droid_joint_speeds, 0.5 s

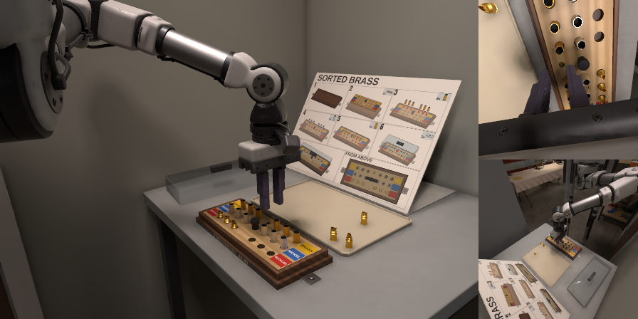R joints -45 107 107 123 84 67 40, 632 -88 77, 0 0 -100, -91 42 0, 22. Torso joints 665. Base. Camera 73 -390 374, 79 52 -32, 53 -84 -6

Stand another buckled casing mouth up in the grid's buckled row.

[0.60, -0.14, 0.00, -0.69, -0.12, 0.14, 0.08, 0.80, 0.000, 0.000, 0.000, 0.000]
